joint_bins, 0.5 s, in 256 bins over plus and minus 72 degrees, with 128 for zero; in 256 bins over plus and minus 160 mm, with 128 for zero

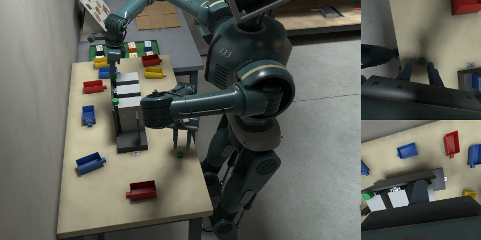R joints 107 52 -107 107 -90 78 54, 484 -240 1072, 19 -1 -98, -1 -100 1, 0. L joints 93 7 -119 125 79 -85 10, 259 76 931, 12 32 -94, 93 -36 -1, 36. Torso joints 478. Base. Camera 432 970 1875, -14 -73 -67, -98 18 0

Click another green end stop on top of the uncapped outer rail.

129 128 129 128 130 130 128 79 128 128 128 128 128 128 128 83 129 128 128 128
